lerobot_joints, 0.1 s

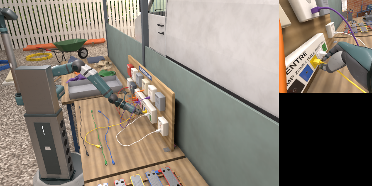R joints 103 65 74 -21 70, -85 -778 125, 41 -72 -56, -88 -47 -4, 6, tips 15 31 124, 16 62 125, 7 43 70. Torso joints 669. Base. Camera -1618 -941 964, 91 10 -40, 9 -100 -4
{"j1.pos": 103.2, "j2.pos": 65.4, "j3.pos": 73.9, "j4.pos": -21.0, "j5.pos": 69.6, "grip.pos": 7, "thumb_x.pos": 14.9, "thumb_y.pos": 31.3, "thumb_z.pos": 124.2, "index_x.pos": 15.5, "index_y.pos": 62.3, "index_z.pos": 125.5, "middle_x.pos": 6.8, "middle_y.pos": 43.1, "middle_z.pos": 70.0, "t1.pos": 668.5, "forward.pos": 0.0, "left.pos": 0.0, "turn_left.pos": 0.0}

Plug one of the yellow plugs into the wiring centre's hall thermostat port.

{"j1.pos": 103.3, "j2.pos": 61.3, "j3.pos": 78.2, "j4.pos": -20.6, "j5.pos": 66.3, "grip.pos": 17, "thumb_x.pos": 15.1, "thumb_y.pos": 25.4, "thumb_z.pos": 124.8, "index_x.pos": 14.5, "index_y.pos": 68.7, "index_z.pos": 125.4, "middle_x.pos": 6.2, "middle_y.pos": 42.8, "middle_z.pos": 72.8, "t1.pos": 668.5, "forward.pos": 0.0, "left.pos": 0.0, "turn_left.pos": 0.0}
